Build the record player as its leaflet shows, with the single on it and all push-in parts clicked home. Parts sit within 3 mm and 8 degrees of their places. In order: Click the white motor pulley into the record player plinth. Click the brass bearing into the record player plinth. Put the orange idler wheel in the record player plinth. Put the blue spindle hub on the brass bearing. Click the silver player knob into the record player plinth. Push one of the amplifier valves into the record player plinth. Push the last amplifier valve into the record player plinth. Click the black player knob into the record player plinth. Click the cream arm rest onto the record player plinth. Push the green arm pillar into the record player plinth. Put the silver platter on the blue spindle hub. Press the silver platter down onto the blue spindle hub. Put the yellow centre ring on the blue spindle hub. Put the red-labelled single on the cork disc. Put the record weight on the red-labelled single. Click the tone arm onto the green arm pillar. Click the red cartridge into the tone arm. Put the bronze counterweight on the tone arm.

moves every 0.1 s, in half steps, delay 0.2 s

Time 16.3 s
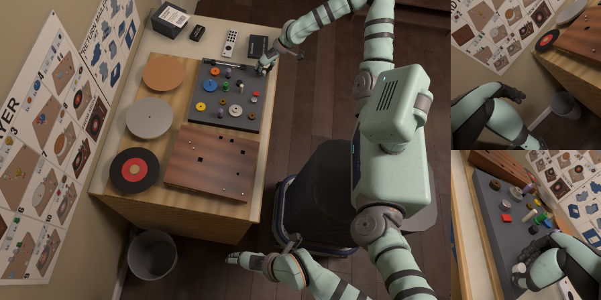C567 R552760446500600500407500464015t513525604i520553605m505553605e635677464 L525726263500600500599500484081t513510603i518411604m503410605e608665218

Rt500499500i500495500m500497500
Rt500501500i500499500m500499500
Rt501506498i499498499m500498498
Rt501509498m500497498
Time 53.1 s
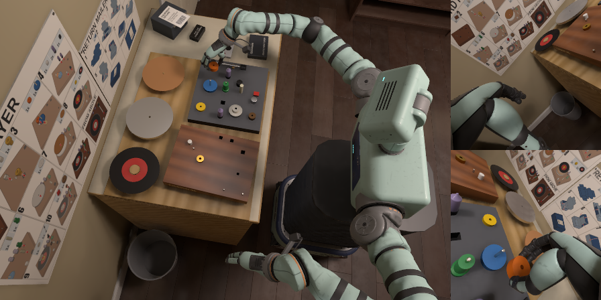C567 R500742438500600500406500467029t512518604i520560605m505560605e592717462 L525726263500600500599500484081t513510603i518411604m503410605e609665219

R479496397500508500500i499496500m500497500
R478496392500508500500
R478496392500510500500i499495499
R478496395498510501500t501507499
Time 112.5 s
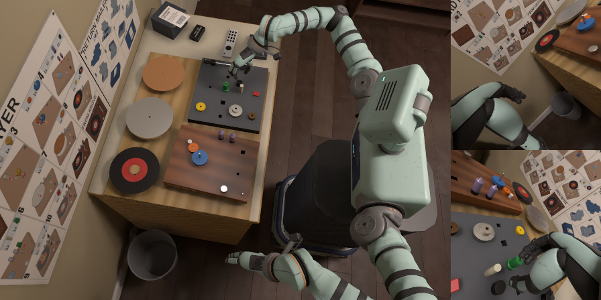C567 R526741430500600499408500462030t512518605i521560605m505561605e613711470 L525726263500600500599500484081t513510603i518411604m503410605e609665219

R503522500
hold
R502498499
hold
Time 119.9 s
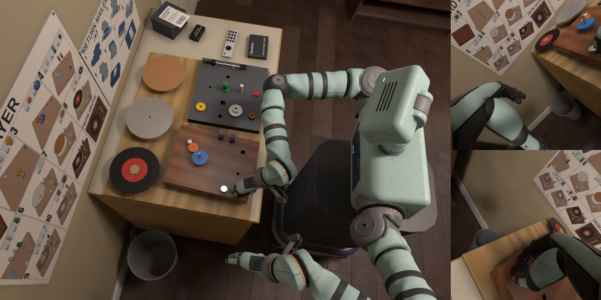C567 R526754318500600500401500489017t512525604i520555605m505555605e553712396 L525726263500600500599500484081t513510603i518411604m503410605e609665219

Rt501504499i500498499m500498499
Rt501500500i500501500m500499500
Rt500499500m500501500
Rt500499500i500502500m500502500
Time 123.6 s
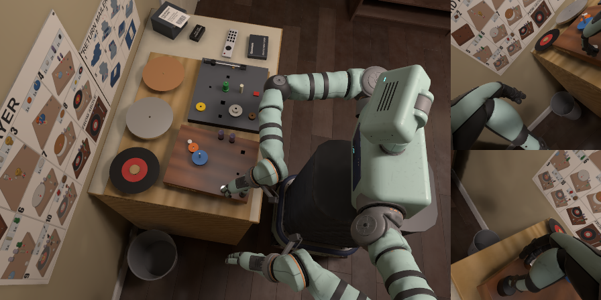C567 R520752317502600500401502490031t514517606i520560605m505561605e553712394 L525726263500600500599500484081t513510603i518411604m503410605e608665218

R535494504t499501499
R528506504t497501498
R514520502t497501499
R504522502
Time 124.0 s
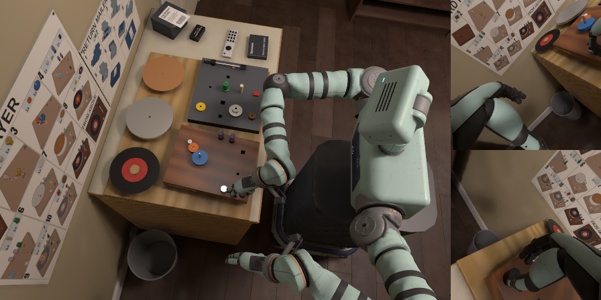C567 R525751317500600500400500490031t515517606i520560605m505561605e553710395 L525726263500600500599500484081t513510603i518411604m503410605e609665219

hold
hold
hold
hold
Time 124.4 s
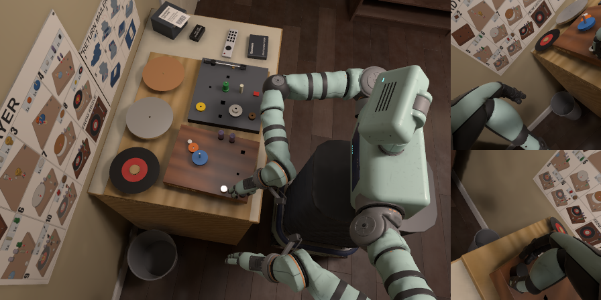C567 R526755317500600500400500490030t513518605i520560605m505561605e553712395 L525726262500600500599500484081t513510603i518411604m503410605e609665219

Rt500504500i500498500m500497500
Rt500506500i500496500m500495500
Rt500506500
Rt500501500i500496500m500495500
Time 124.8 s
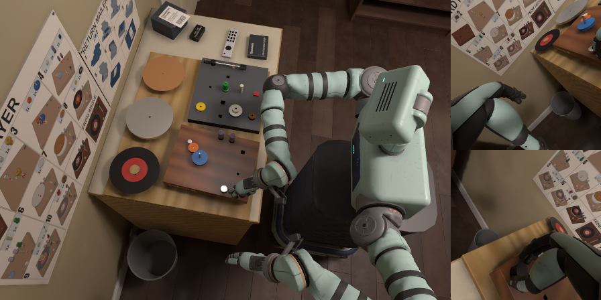C567 R526755318500600500400500490028t513519605i520560605m505559605e553712395 L525726263500600500599500484081t513510603i518411604m503410605e609665219

Ri500496500m500495500
Ri500496500m500495500
Ri500496500m501500500
Ri500496500
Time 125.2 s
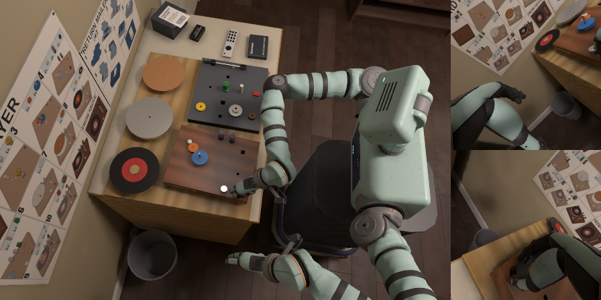C567 R526755318500600500400500490021t513520605i520555605m505554605e553712395 L525726263500600500599500484081t513510603i518411604m503410605e609665219

Ri500496500m500501499
Ri500496500
Rt500503499i500500499m499499500
Rt500507498i500499499m500497499
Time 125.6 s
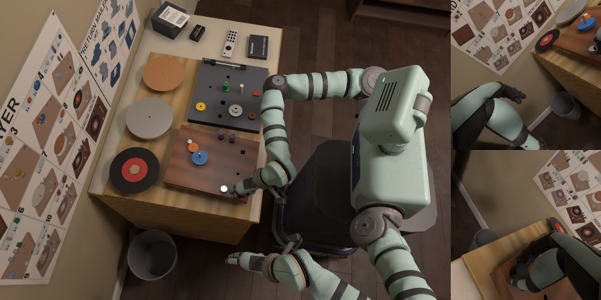C567 R526755317500600500400500490019t513520605i520550605m506554605e553712395 L525726263500600500599500484081t513510603i518411604m503410605e609665219

Rm500498500
R503492500t500506499
R501488502i499498500
R501490502m500497499
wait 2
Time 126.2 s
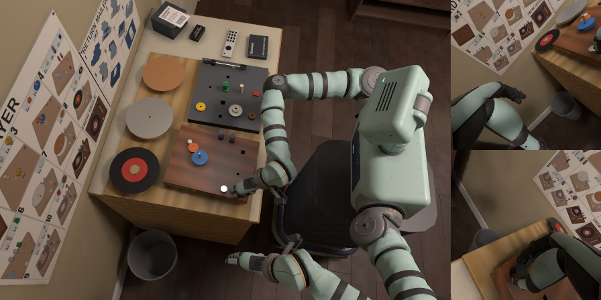C567 R526754317501600500400501490018t513522604i520550605m506554605e553712395 L525726263500600500599500484081t513510603i518411604m503410605e609665219

R501492502
R501490502
hold
hold
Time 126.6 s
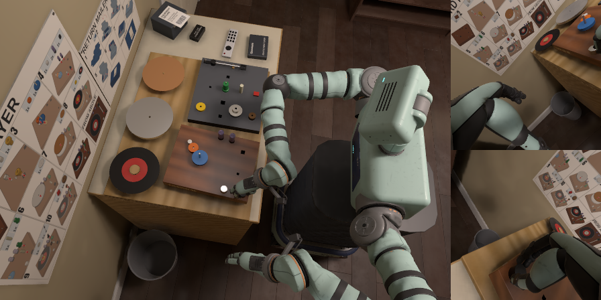C567 R526753317500600500400500490017t513522605i520550605m506553605e553711395 L525726263500600500599500484081t513510603i518411604m503410605e609665219

Rt500504499
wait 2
Rt500501500i501503500m500502500
Rt500496501i501508501m500506501
Rt500493501i501511501m500508501
Rt500493500i500509500
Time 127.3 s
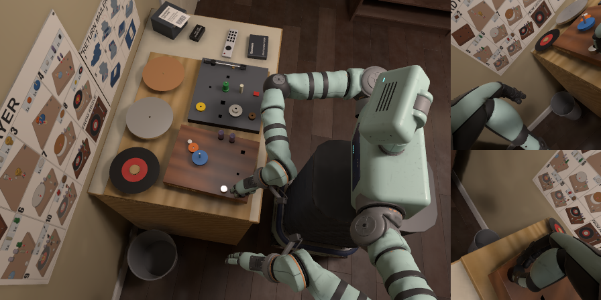C567 R526753317500600500400500490013t513525604i519549605m506552605e553711395 L525726263500600500599500484081t513510603i518411604m503410605e609665219

R504496502t500493500m500504500
R504496502t500497500
Rt500499500
hold
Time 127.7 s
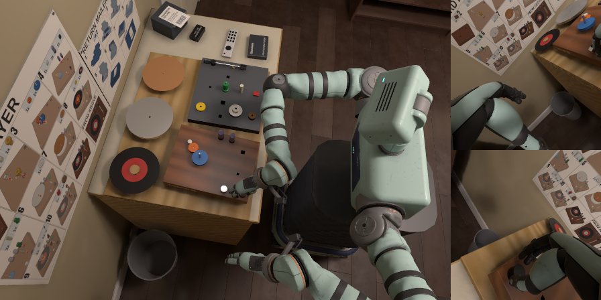C567 R526753317501600500400501490029t513518604i520560605m506560606e553711395 L525726263500600500599500484081t513510603i518411604m503410605e609665219

Rt500501500
R501494502
R501482502
R504468502
R504454505
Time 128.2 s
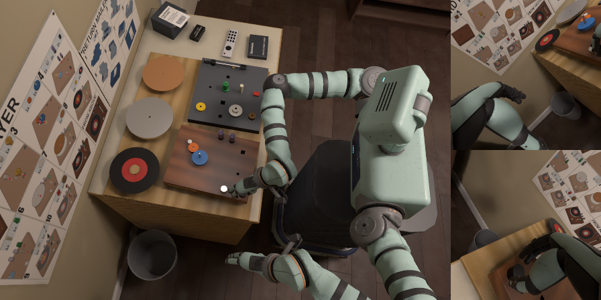C567 R526752317500600500400500490030t513518604i520560605m506561605e553711395 L525726263500600500599500484081t513510603i518411604m503410605e609665219

R502444509
R502448523
R505460541e502486536
R504476559
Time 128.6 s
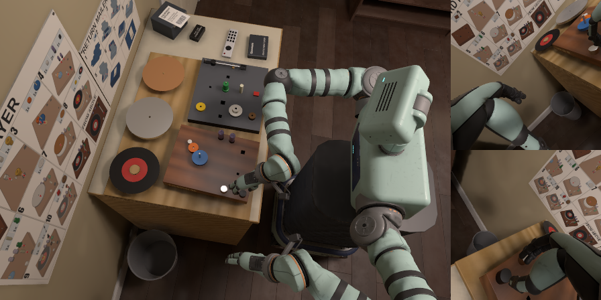C567 R526742319500600500400500490030t513518604i520560605m506561605e553705396 L525726262500600500599500484081t513510603i518411604m503410605e609665219

R503488572
R504494586
R505496598
R506498602e530518595
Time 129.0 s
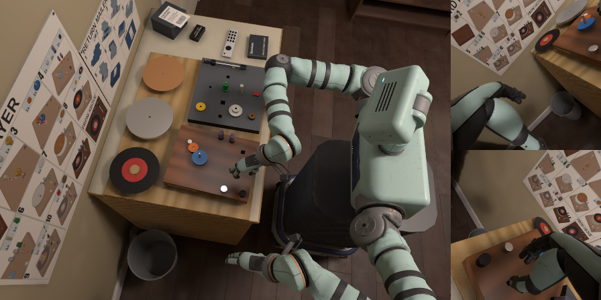C567 R526738332500600500400500490030t513518604i520561605m506561605e554702407 L525726263500600500599500484081t513510603i518411604m503410605e609665219

R506498602e537522592
R506498602
R506498602
R506498602
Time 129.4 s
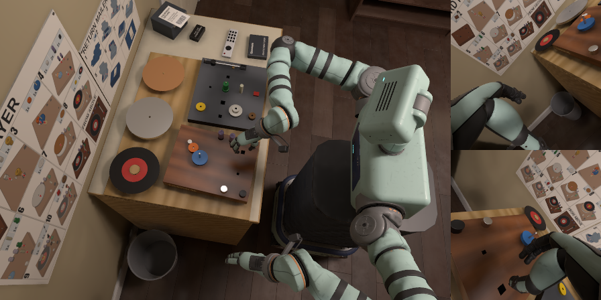C567 R527738355500600499400500490030t513518604i520561605m506561605e560705428 L525726263500600500599500484081t513510603i518411604m503410605e609665219

R503498602
R504498604
R504498604e574514567
R505498601
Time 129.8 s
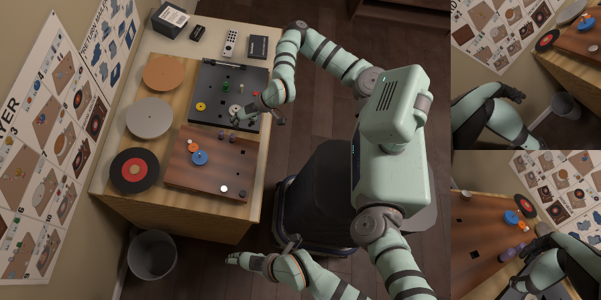C567 R527738377500600499400500490030t513518604i520561605m506561605e573707447 L525726263500600500599500484081t513510603i518411604m503410605e609665219

R505498601
R505496601
R505496601
R505498591
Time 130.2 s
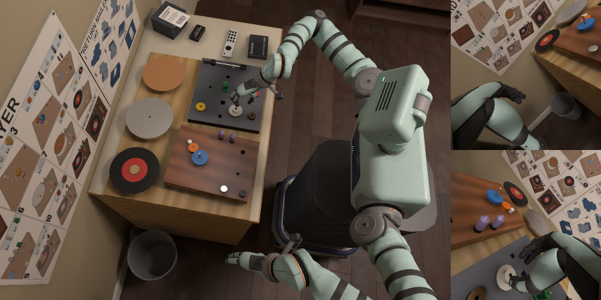C567 R528738400500600499400500490030t513518604i520561605m506561605e591709461 L525726263500600500599500484081t513510603i518411604m503410605e609665219

R504500579
R505510564
R504524549
R502532530
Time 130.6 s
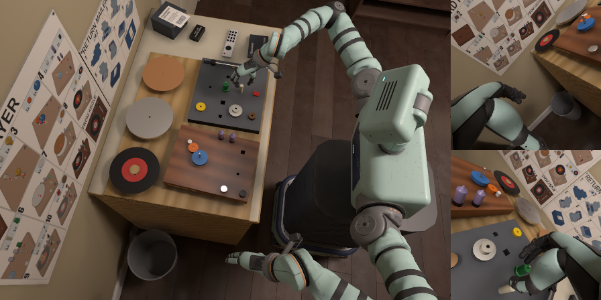C567 R528739419500600499400500490030t513518604i520561605m506561605e607705468 L525726263500600500599500484081t513510603i518411604m503410605e609665219

R502532513
R502518503
hold
hold
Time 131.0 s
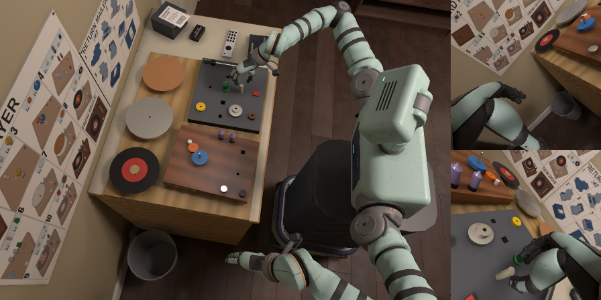C567 R528746425500600500400500490030t513518604i520561605m506561605e612706470 L525726263500600500599500484081t513510603i518411604m503410605e609665219

hold
R502498499
R502506499
R500522497
R500536497
R502542499
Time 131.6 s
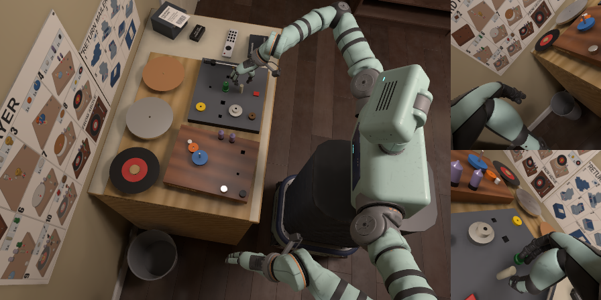C567 R528747425500600500400500490030t513518604i520561605m506561605e612707470 L525726263500600500599500484081t513510603i518411604m503410605e609665219

R502540499
R502534499
R503522500
hold
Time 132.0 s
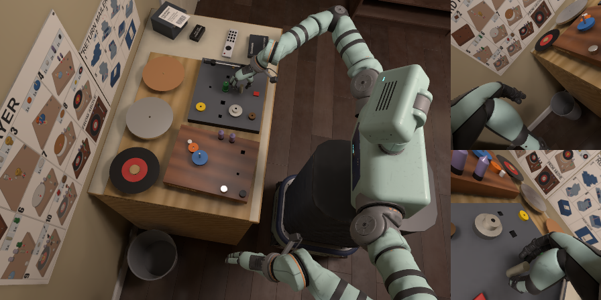C567 R528756424500600500400500490030t513518604i520561605m506561605e612711470 L525726263500600500599500484081t513510603i518411604m503410605e609665219

hold
R502498499
hold
Rt500505500i500496500m500495500
hold
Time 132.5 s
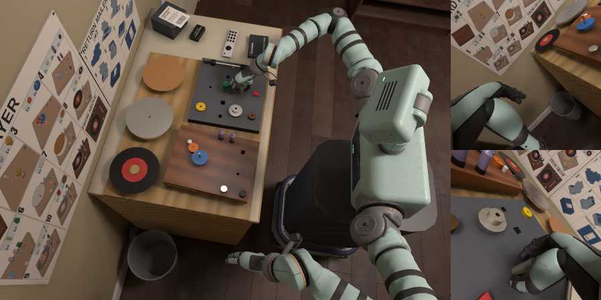C567 R528759424500600500400500490030t513518604i520561605m506561605e612713470 L525726263500600500599500484081t513510603i518411604m503410605e609665219

Ri500496500m500495500
Rt500504500i500496500m500495500
Rt500504500i500496500m500495500
Ri500496500m500495500
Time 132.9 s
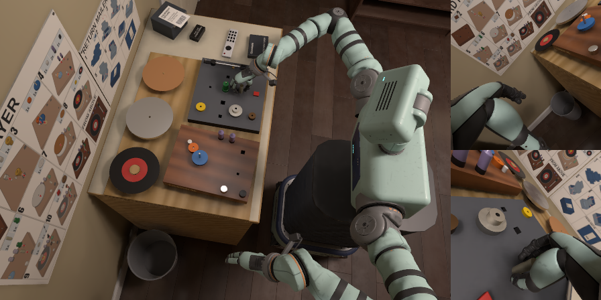C567 R528759424500600500400500490021t513523604i520556605m506556605e612713470 L525726263500600500599500484081t513510603i518411604m503410605e609665219

Rt500504500i500496500m500494500
Rt500504500i500496500m500494500
Rt500504500i500495500m500494500
Rt499499500i500495500m500499499
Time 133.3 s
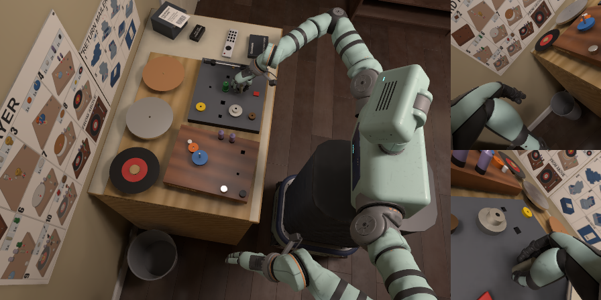C567 R528759424500600500400500490011t513526605i520552605m506550606e612713470 L525726263500600500599500484081t513510603i518411604m503410605e609665219

Ri500495500
Ri500495500
Rt500507498i499500499m499496499
Rt501509498i499500499
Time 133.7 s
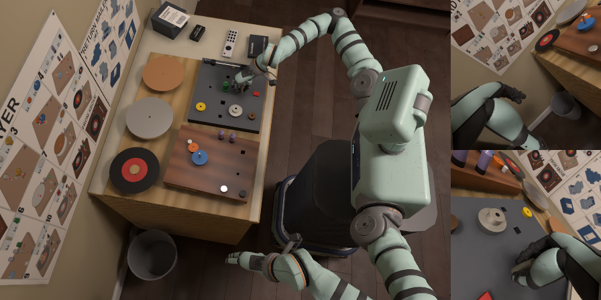C567 R528759424500600500400500490010t513525605i520547606m506548605e612713470 L525726263500600500599500484081t513510603i518411604m503410605e609665219

R503488500
R503474500i500498499
R502458499t500505499m500496498
R502440499
